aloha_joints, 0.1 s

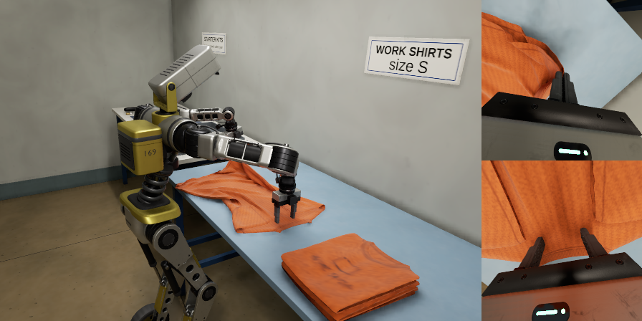R joints 87 64 -115 105 -100 64 -39, 394 -320 15, 0 0 -100, 99 -12 0, 70. L joints 74 42 -74 87 70 -84 -40, 549 226 129, 23 -1 -97, 97 12 23, 2. Torso joints 418. Base. Camera -541 -1208 724, 58 74 -34, 79 -61 2
[1.293, 0.738, -1.287, 1.517, 1.214, -1.469, -0.705, 0.02, 1.514, 1.119, -2.009, 1.837, -1.739, 1.109, -0.684, 0.64, 0.418, 0.000, 0.000, 0.000]

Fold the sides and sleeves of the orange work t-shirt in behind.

[1.285, 0.727, -1.289, 1.476, 1.182, -1.411, -0.781, 0.00, 1.508, 1.116, -2.011, 1.833, -1.742, 1.101, -0.683, 0.64, 0.418, 0.000, 0.000, 0.000]
